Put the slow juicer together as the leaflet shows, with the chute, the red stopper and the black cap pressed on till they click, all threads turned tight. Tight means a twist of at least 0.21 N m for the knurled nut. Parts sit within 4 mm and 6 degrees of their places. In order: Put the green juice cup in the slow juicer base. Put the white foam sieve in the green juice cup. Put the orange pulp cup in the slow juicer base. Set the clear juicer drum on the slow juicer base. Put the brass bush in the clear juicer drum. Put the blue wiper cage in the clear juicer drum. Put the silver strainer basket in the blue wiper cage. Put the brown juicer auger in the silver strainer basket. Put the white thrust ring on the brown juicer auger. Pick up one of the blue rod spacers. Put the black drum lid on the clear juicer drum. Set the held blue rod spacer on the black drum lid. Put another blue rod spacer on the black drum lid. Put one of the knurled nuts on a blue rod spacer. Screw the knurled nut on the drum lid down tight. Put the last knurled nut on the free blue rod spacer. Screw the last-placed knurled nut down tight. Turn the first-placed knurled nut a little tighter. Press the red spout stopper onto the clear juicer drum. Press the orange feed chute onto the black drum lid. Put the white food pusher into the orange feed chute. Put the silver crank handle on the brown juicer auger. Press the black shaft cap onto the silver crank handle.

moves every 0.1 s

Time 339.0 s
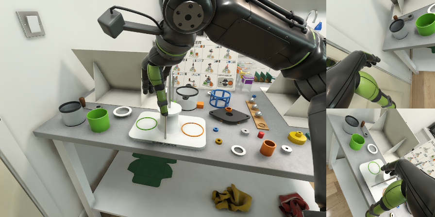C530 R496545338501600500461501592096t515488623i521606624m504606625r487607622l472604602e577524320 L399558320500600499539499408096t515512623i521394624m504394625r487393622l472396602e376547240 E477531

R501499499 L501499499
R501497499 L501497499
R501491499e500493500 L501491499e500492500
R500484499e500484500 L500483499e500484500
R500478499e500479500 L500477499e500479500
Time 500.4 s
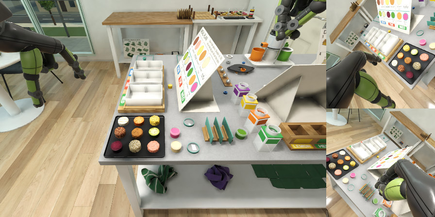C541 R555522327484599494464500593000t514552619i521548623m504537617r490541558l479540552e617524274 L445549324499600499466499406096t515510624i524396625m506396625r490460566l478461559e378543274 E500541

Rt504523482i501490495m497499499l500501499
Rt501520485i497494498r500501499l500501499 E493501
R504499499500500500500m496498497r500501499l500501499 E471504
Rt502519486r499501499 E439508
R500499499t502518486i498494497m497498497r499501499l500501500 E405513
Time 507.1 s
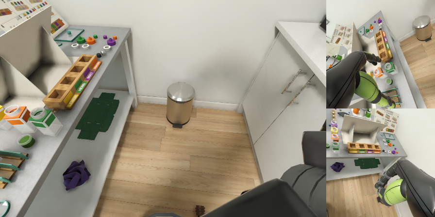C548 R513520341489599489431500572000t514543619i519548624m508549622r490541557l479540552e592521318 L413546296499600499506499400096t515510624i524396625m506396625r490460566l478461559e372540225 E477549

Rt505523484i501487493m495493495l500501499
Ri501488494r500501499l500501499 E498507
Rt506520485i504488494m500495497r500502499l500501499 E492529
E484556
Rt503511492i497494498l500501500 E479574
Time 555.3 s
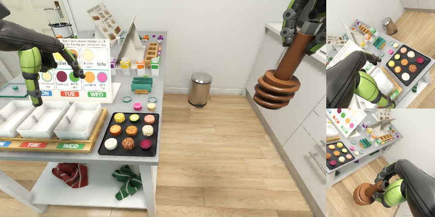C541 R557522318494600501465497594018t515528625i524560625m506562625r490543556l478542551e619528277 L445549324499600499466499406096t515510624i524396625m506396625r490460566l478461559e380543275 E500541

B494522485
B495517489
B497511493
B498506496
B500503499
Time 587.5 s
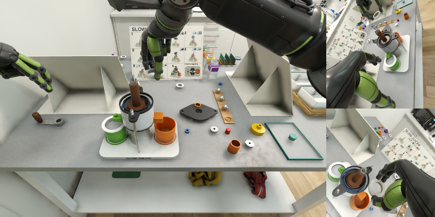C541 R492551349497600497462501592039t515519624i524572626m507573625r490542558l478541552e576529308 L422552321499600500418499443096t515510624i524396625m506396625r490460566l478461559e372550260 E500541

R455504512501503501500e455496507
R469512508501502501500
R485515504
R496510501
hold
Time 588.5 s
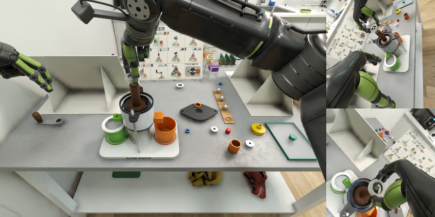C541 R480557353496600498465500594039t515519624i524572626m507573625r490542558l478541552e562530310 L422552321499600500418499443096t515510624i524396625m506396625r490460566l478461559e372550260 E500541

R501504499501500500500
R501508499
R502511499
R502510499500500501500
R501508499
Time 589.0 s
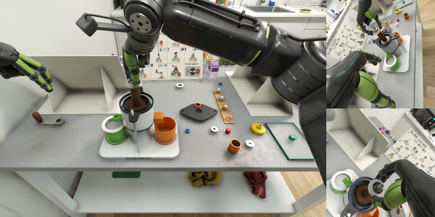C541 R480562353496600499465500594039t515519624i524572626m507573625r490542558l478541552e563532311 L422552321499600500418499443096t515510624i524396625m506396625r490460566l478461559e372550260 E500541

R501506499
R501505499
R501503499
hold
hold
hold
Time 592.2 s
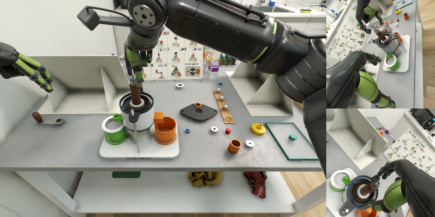C541 R484557351497600499465500594060t514509624i524584626m507584625r490540566l479540559e566531310 L422552321499600500418499443096t515510624i524396625m506396625r490460566l478461559e373550260 E500541

R544481485e536491490
R548491482500500499500
R549496481
R549496481500500499500
R549497482
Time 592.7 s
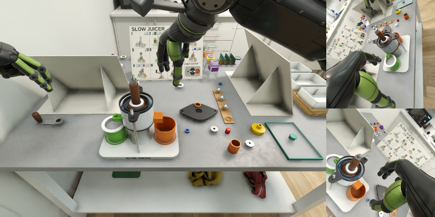C541 R508551343498600500465500594060t514509624i524584626m507584625r490540566l479540559e588530303 L422552321499600500418499443096t515510624i524396625m506396625r490460566l478461559e372550260 E500541

R549497482
R549497482500500499500e540505476
R549497482
R549496481499500499500
R549497481499500498500
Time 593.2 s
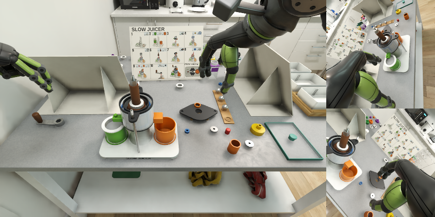C541 R534550333499600500465500594060t514509624i524584626m507584625r490540566l479540559e610534290 L422552321499600500418499443096t515510624i524396625m506396625r490460566l478461559e372550260 E500541

R548496483
R545497484
R536497486
R525498490
R513498495500500499500
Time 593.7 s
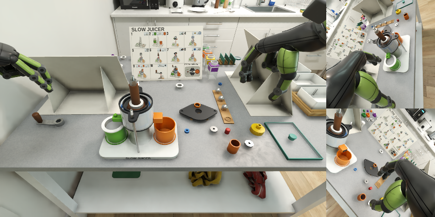C541 R554549326500600500465500594060t514509624i524584626m507584625r490540566l479540559e623539276 L422552321499600500418499443096t515510624i524396625m506396625r490460566l478461559e372550260 E500541

R504499498
R500499499
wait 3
R500499499
hold
hold
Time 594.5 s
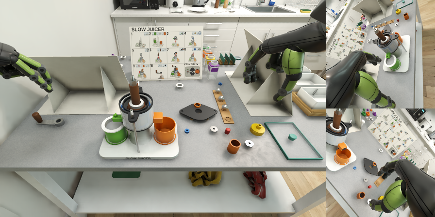C541 R556549326501600500465501594060t514509624i524584626m507584625r490540566l479540559e624540275 L422552321499600500418499443096t515510624i524396625m506396625r490460566l478461559e372550260 E500541

R500499499
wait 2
B500499503
B501497511
B503494524
B505490536
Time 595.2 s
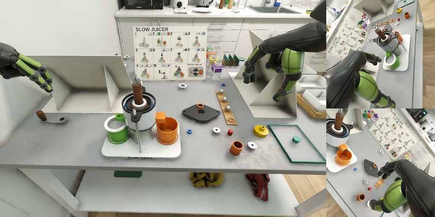C541 R556549326501600500465501594060t514509624i524584626m507584625r490540566l479540559e624540275 L422552321499600500418499443096t515510624i524396625m506396625r490460566l478461559e372550260 E500541

B507487547
B508484557
B509482565
B510481571
B511480575
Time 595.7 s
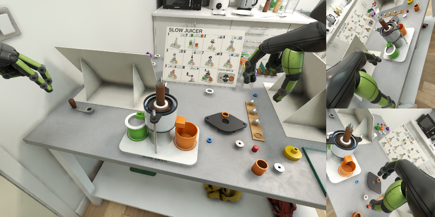C541 R556549326501600500465501594060t514509624i524584626m507584625r490540566l479540559e623540275 L422552321499600500418499443096t515510624i524396625m506396625r490460566l478461559e372550260 E500541

B511480577
B511480576
B511480574
B510481569
B508484562
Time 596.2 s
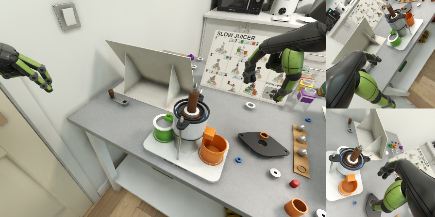C541 R556549326501600500465501594060t514509624i524584626m507584625r490540566l479540559e623540275 L422552321499600500418499443096t515510624i524396625m506396625r490460566l478461559e372550260 E500541

B507486553
B506488543
B504491532
R500499499 B503495520
hold
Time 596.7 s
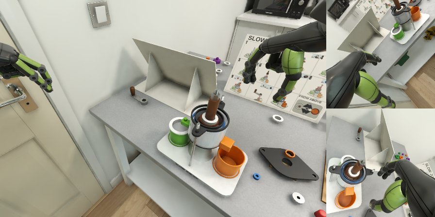C541 R556549326501600500465501594060t514509624i524584626m507584625r490540566l479540559e623540275 L422552321499600500418499443096t515510624i524396625m506396625r490460566l478461559e371550260 E500541

hold
hold
hold
hold
R503500499500501500500t501502500i500499500m499499500
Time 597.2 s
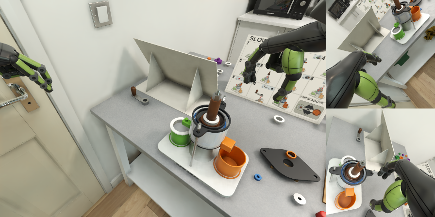C541 R556549326501600500465501594060t514509624i524584626m507584625r490540566l479540559e624540275 L422552321499600500418499443096t515510624i524396625m506396625r490460566l478461559e372550260 E500541

R514504501500505500500t501513500i500488500m499488500
R527509503500509500500m500488500
R539513504500513501500t500502500i500497500m500497500
R546515505501516501500t500504500i499499500m500499500r500500499l500500499
R549517506501518500500t500502500i500497500m500497500r500499500l500499501
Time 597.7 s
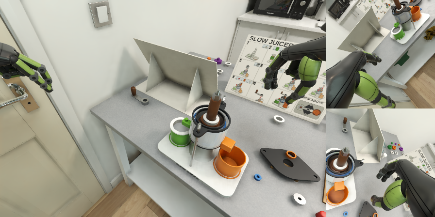C541 R572554328500600500483500599042t515518624i524576626m506576625r490540566l479540559e629545266 L422552321499600500418499443096t515510624i524396625m506396625r490460566l478461559e372550260 E500541

R550517506500518500500r500499500
R549517507500518500500t500502500m500499500r501500500l501500501
R549517507500518500500t500507499i500496499m500497499r500501498l501501498
R549516507501518500500t500501500i500498500m500499500r500501500l500500499
R549516507501517500500i500501500l500500501
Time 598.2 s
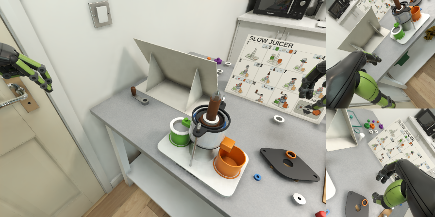C541 R599564332500600500517500599029t516525624i524569625m506570625r490540565l479539558e634550252 L422552321499600500418499443096t515510624i524396625m506396625r490460566l478461559e372550260 E500541

R549517506500517500500i500502500r500500501l500500501
R549517506500518500500m500501500
R548517507501518500500
R548517507501518499500
R548517506500518500500
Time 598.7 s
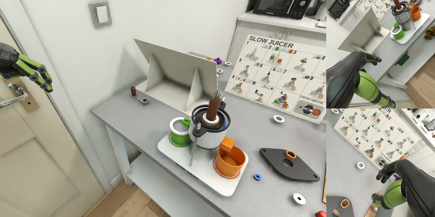C541 R625574336500600500548500588033t515523624i524571625m506571625r490540566l479539560e635552246 L422552321499600500418499443096t515510624i524396625m506396625r490460566l478461559e372550260 E500541

R548516506500518500500
R548516507501517500500
R548517507501517500500
R548517507501518500500
R548516508500518499500e498499514 Le501500500
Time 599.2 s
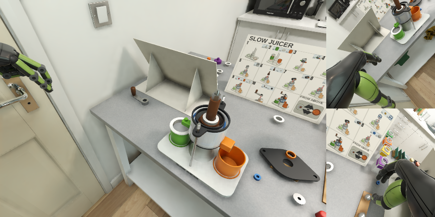C541 R652584340499600501574500567033t515523624i524571625m506571625r490540566l479539560e635553248 L422552321499600500418499443096t515510624i524396625m506396625r490460566l478461559e372550260 E500541

R548516508500518499500
R548516508501518500500
R545522506501516500500
R539526506501514499500
R526535504500510499500
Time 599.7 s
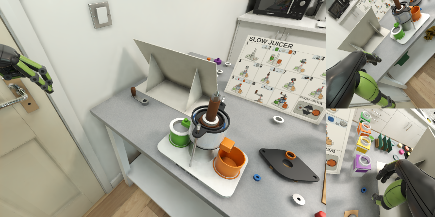C541 R677596343499600501591500541033t515523624i524571625m506571625r490540566l479539560e632556260 L422553321499600500418499443096t515510624i524396625m506396625r490460566l478461559e371551260 E500541

R512541503500505499500
R503536501501502499500
R499526500
R499513499 L499499498
hold
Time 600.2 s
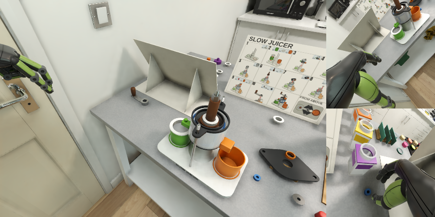C541 R681613344500600501593500537033t515523624i524571625m506571625r490540566l479539560e630560262 L422553321499600500418499443096t515510624i524396625m506396625r490460566l478461559e371551260 E500541

hold
hold
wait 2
R497498500
hold
hold
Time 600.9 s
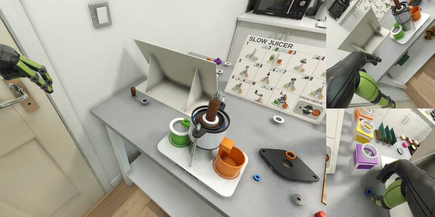C541 R680613344500600501593499537033t515523624i524571625m506571625r490540566l479539560e630560262 L422553321499600500418499443096t515510624i524396625m506396625r490460566l478461559e371551260 E500541

hold
R499507499e501498502
R499516499 Le500499499
R500520498
R499520498
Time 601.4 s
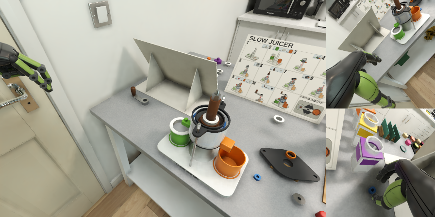C541 R680620344500600501593500537033t515523624i524571625m506571625r490540566l479539560e630560263 L422552321499600500418499443096t515510624i524396625m506396625r490460566l478461559e371550260 E500541

R499520499
R499517499
R499510499
R499502499
hold
hold
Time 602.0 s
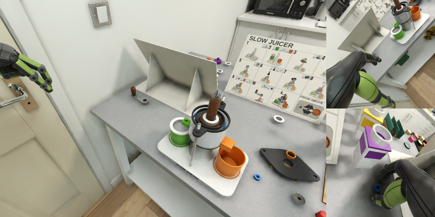C541 R680626344500600502593499537033t515523624i524571625m506571625r490540566l479539560e630562264 L422552321499600500418499443096t515510624i524396625m506396625r490460566l478461559e372550260 E500541

Rt500504500i500496500m500496500
hold
Rt500505500i500496500m500496500
Rt500505500i500496500m500496500
Ri500496500m500496500
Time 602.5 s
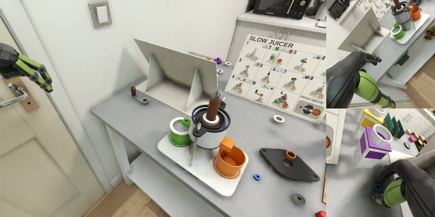C541 R680626344500600501593500537024t515527625i524566625m506566625r490540566l479539560e630562264 L422552321499600500418499443096t515510624i524396625m506396625r490460566l478461559e372550260 E500541

Rt500505500i500496500m500496500
Rt500505500i500496500m500496500
Rt500505500i500495500m500496500
Rt500506499i500495500m500496500
Rt500506499i500495500m500496500
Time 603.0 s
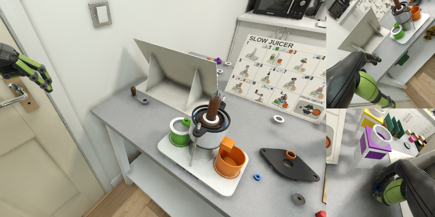C541 R680626344500600501593500537014t515531625i524559626m506560625r490540566l479539560e630562264 L422552321499600500418499443096t515510624i524396625m506396625r490460566l478461559e372550260 E500541

Rt500502499i500499500m500495500
Rt500505498i499499499m500499499
Rt500509498i499497499m500498499r500500497l500500497
Ri499497499m500499499l501500497
Rm500498499r500500497
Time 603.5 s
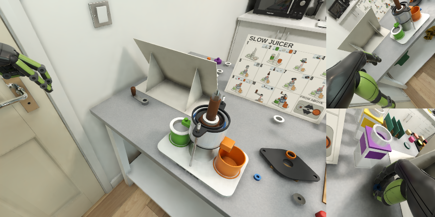C541 R680626344500600501593499537012t515532625i524559626m506559625r490540563l479539557e630562264 L422552321499600500418499443096t515510624i524396625m506396625r490460566l478461559e372550260 E500541

Rr500500497l501501498
Rl500500498
Rr500500497l500500498
Rr500500497l500500498
R500497499
R500485499
R500470500t501507498i499496499r499501499l500501499
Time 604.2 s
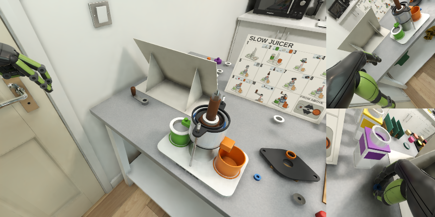C541 R680623344500600501593500537012t515533625i524559626m506560625r490540559l479540553e630561263 L422552321499600500418499443096t515510624i524396625m506396625r490460566l478461559e371550259 E500541

R499457499
R498449498
R492447498500498500500r500501499
R484450497500494500500
R473457495500490500500
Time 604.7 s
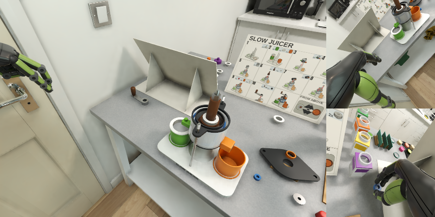C541 R676598344500600502592499540012t515533624i524559626m506560625r490542558l478541553e632555259 L422552321499600500418499443096t515510624i524396625m506396625r490460566l478461559e371550259 E500541

R463465494500487501500
R455473492500484501500
R452478492500482500500
R450481492500482500500
R450482492499482501500
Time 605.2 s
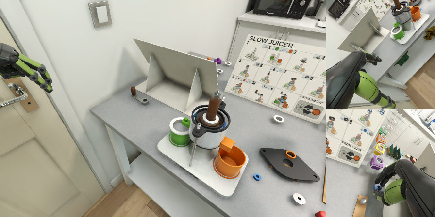C541 R653584340500600502576499565012t515533624i524559626m506560625r490542558l478541553e634553248 L422552321499600500418499443096t515510624i524396625m506396625r490460566l478461559e371550260 E500541

R450482492499482501500
R449482492500482501500
R450482492500482501500
R450482492500482501500
R449482493499482501500
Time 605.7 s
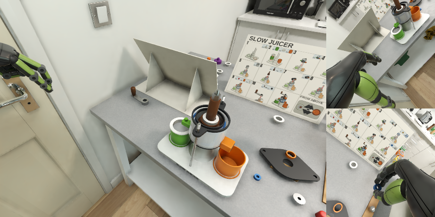C541 R627575336499600501551499586012t515533624i524559626m506560625r490542558l478541553e635552245 L422552321499600500418499443096t515510624i524396625m506396625r490460566l478461559e372550260 E500541

R450481493499481501500
R450481493500481501500
R450482492500482501500e497495511
R450482492500482501500e496492515
R450481493500482501500e496492518
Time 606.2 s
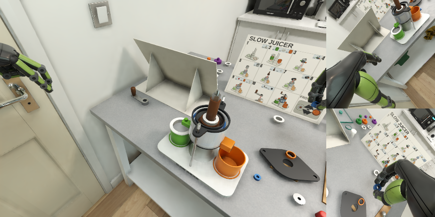C541 R600565332498600501519500598012t515533624i524559626m506560625r490542558l478541553e634550251 L422552321499600500418499443096t515510624i524396625m506396625r490460566l478461559e372550260 E500541

R450481492499482501500
R451482492499482500500
R451482492500482500500
R451481492500482501500
R453482492500483501500e488487526
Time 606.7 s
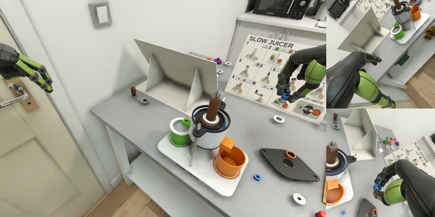C541 R573555328498600499485500599012t515533624i524559626m506560625r490542558l478541553e630546264 L422553321499600500418499443096t515510624i524396625m506396625r490460566l478461559e372550259 E500541

R456483493500484501500
R464486494500487500500
R474490495500491500500
R487494497500495501500
hold
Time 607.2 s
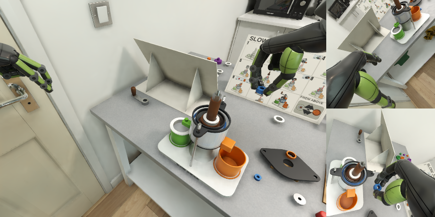C541 R556549326498600499465500594012t515533624i524559626m506560625r490542558l478541553e624540274 L422552321499600500418499443096t515510624i524396625m506396625r490460566l478461559e372550259 E500541

hold
hold
hold
hold
R501500498t501506498m500496498
hold
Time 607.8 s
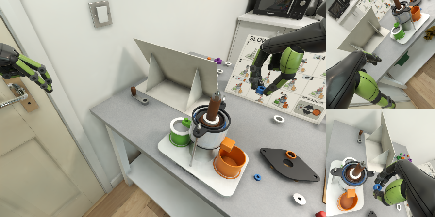C541 R556549326497600499465500594012t515532624i524559626m506560625r490542558l478541553e624541274 L422552321499600500418499443096t515510624i524396625m506396625r490460566l478461559e372550259 E500541

hold
R501499499
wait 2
B499499497
B497497489
B493495477
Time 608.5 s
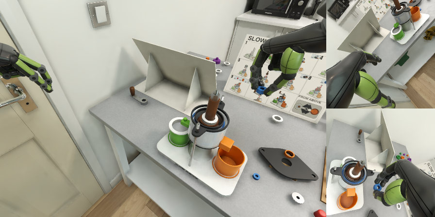C541 R556549326497600499465500594012t515532624i524559626m506559625r490542558l478541553e625541274 L422553321499600500418499443096t515510624i524396625m506396625r490460566l478461559e372550259 E500541

B489492464
B485489453
B482487443
B479485435
B477484429
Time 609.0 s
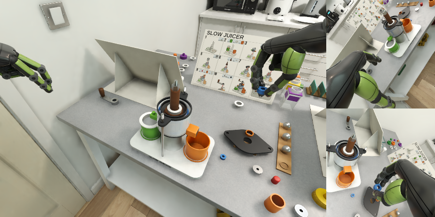C541 R556549325497600499465500594012t515532624i524559626m506559625r490542558l478541553e625541274 L422552321499600500418499443096t515510624i524396625m506396625r490460566l478461559e372550259 E500541

B476483426
B475483423
B475483423
B476484426
B478485431
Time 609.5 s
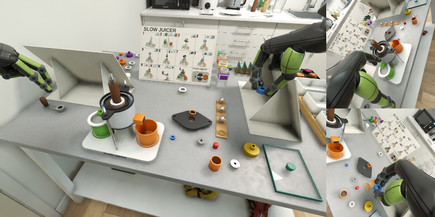C541 R556549326497600499465500594012t515532624i524559626m506559625r490542558l478541553e624541274 L422552321499600500418499443096t515510624i524396625m506396625r490460566l478461559e371550259 E500541

B480486437
B483487445
B486489455
B490492466
B493495478
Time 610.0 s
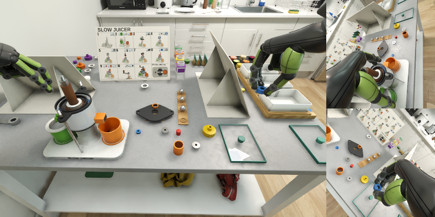C541 R556549326497600499465500594012t515532624i524559626m506559625r490542558l478541553e625541273 L422552321499600500418499443096t515510624i524396625m506396625r490460566l478461559e372550261 E500541

B497498490
hold
hold
hold
hold
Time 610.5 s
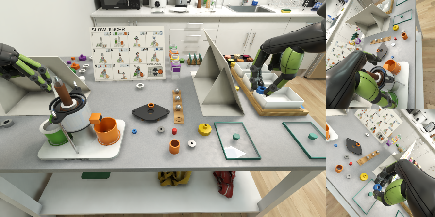C541 R556549326497600499465500594012t515532624i524559626m506559625r490542558l478541553e625541274 L422553321499600500418499443096t515510624i524396625m506396625r490460566l478461559e372550259 E500541

hold
Rt500506498m499497499
hold
hold
L509505508500495499500t500502499i500498499m500497500
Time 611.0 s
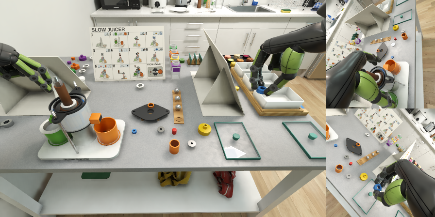C541 R556549326497600499465500594012t515532624i523559626m505559625r490542558l478541553e624541274 L422552321499600500418499443096t515510624i524396625m506396625r490460566l478461559e372550259 E500541

L520511518500490498500
L528517527499487498500
L532519532499484497500t500501500i500499500
L534521533500483497500
L534521533500483497500
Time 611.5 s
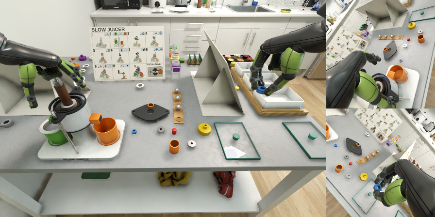C541 R556549326497600499465500594012t515532624i523559626m505559625r490542558l478541553e624541274 L436562336504600499435501424096t515512623i524394624m506394625r490460566l478461559e376552270 E500541

L534521533500482496500
L534520534500482496500
L535521534500482497500
L535521534500482497500
L534521533501482497500e525504528
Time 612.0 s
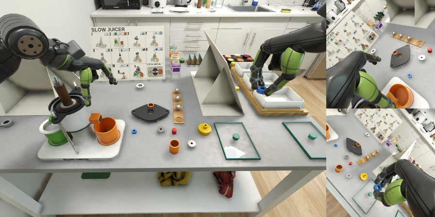C541 R556549326497600499465500594012t515532624i523559626m505559625r490542558l478541553e624541274 L455574354510599499463503407096t515512623i524394624m506394625r490460566l478461559e387556286 E500541

L534521533501482496500
L533520533500483496500
L534520534500483497500
L534521534500482497500
L533522533500482497500
